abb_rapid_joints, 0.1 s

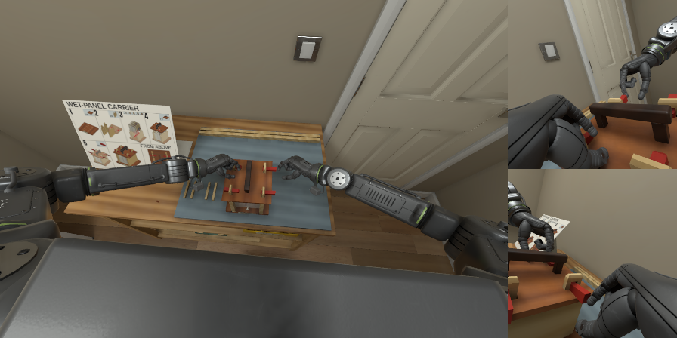R joints 34 49 -72 100 98 -10 -22, 450 -68 153, 0 57 -82, 76 53 37, 12, tips 12 22 105, 13 57 106, 5 36 62, -9 34 55, -18 33 50. L joints 47 58 -91 105 18 3 66, 431 101 161, 0 -57 -82, -77 52 -36, 9, tips 14 -25 104, 12 -57 106, 5 -36 62, -8 -34 55, -18 -33 50. Torso joints 908. Base. Head 5 60. Camera 117 6 741, 50 4 -87, 9 -100 0
T_ROB_R: MoveAbsJ [33.9,49.5,-72.1,100.0,98.1,-9.7,-21.9], vmax, fine, tool0;
T_ROB_R: g_MoveTo 11.6;
T_ROB_R: Set_thumb [12.3,22.2,104.7];
T_ROB_R: Set_index [12.5,56.5,105.7];
T_ROB_R: Set_middle [5.2,36.4,62.4];
T_ROB_R: Set_ring [-8.5,33.9,55.3];
T_ROB_R: Set_little [-17.6,32.9,49.5];
T_ROB_L: MoveAbsJ [46.9,57.7,-91.1,104.9,17.6,3.4,65.8], vmax, fine, tool0;
T_ROB_L: g_MoveTo 9.3;
T_ROB_L: Set_thumb [14.0,-25.0,103.6];
T_ROB_L: Set_index [12.3,-57.3,105.8];
T_ROB_L: Set_middle [5.3,-36.5,62.2];
T_ROB_L: Set_ring [-8.0,-33.5,55.4];
T_ROB_L: Set_little [-17.9,-32.6,49.8];
Set_torso [907.7];
Set_base [0.0,0.0,0.0];
Set_head [5.0,59.9];

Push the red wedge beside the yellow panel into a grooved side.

T_ROB_R: MoveAbsJ [36.7,48.5,-75.6,100.1,90.5,-8.0,-13.0], vmax, fine, tool0;
T_ROB_R: Set_thumb [11.9,21.8,104.4];
T_ROB_R: Set_index [12.8,57.0,105.7];
T_ROB_R: Set_middle [5.2,36.5,62.6];
T_ROB_R: Set_ring [-8.6,33.9,55.4];
T_ROB_R: Set_little [-18.1,33.2,49.2];
T_ROB_L: MoveAbsJ [45.7,57.0,-90.4,103.8,17.3,3.8,65.3], vmax, fine, tool0;
T_ROB_L: g_MoveTo 23.6;
T_ROB_L: Set_thumb [5.7,-10.6,104.7];
T_ROB_L: Set_index [12.3,-57.8,105.8];
T_ROB_L: Set_middle [5.2,-36.7,62.4];
T_ROB_L: Set_ring [-8.1,-33.4,55.4];
T_ROB_L: Set_little [-17.3,-32.5,49.2];
